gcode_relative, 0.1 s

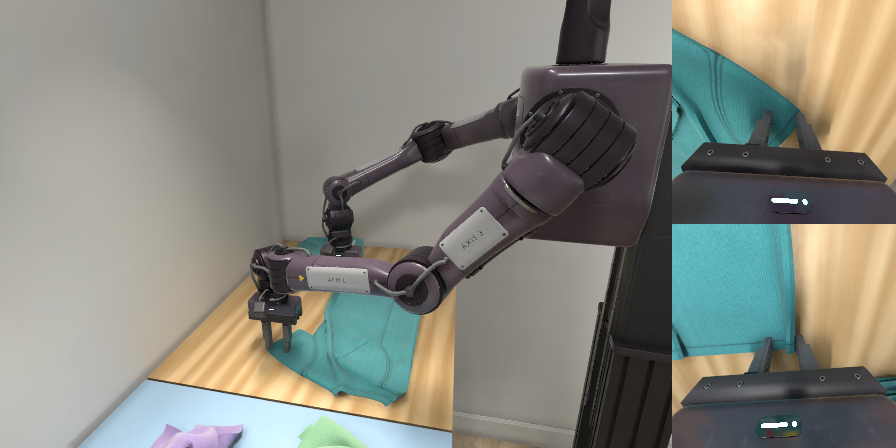R 551 -217 14, -3 0 -100, 100 8 -3, 33. L 600 95 14, 0 0 -100, 100 9 0, 34. Base. Camera 165 847 610, 33 -88 -34, -94 -34 -3

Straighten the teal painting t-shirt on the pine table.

T1 G91 G1 X0.0 Y0.0 Z0.0 A0.0 B0.0 C0.0 S31.2
T2 G91 G1 X0.0 Y0.0 Z0.0 A0.0 B0.0 C0.0 S33.7
